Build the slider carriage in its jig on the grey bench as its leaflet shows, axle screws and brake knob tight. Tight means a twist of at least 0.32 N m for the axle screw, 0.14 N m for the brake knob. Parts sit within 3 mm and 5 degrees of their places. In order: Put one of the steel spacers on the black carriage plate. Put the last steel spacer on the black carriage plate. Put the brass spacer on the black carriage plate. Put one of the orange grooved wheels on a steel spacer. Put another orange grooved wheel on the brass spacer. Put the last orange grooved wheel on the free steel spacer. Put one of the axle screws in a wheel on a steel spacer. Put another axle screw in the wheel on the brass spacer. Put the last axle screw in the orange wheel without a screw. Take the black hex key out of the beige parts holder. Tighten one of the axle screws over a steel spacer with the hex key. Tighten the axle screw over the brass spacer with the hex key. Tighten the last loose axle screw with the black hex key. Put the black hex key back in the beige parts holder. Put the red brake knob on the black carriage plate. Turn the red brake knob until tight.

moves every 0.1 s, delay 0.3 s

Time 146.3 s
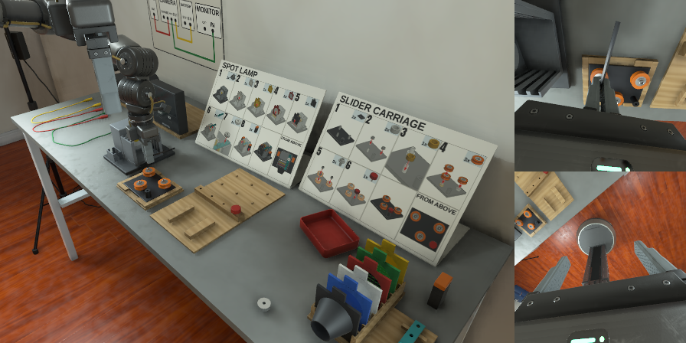C534 R450557377500600500540500408110e474486320 L421659495501600500558499419004e375563526

L500503500
L500504499
L500503499
L500503500
L500503500
hold
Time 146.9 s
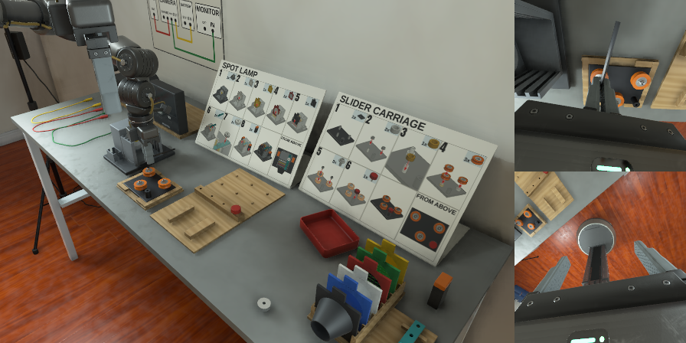C534 R450557377500600500540500408110e474486320 L421659495501600500558499419004e375563526

hold
hold
L500500499500511499500
L501500498500524499500
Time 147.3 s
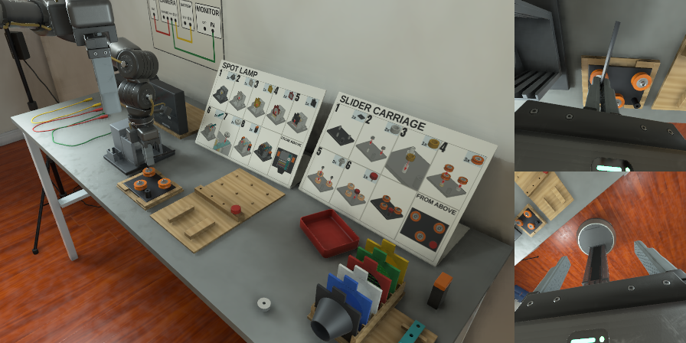C534 R450557377500600500540500408110e474486320 L421660495501600500558499419004e375564525

L501500497500538500500
L501500497500548500500e507493499
L500500496500554500500
L500500496500556500500
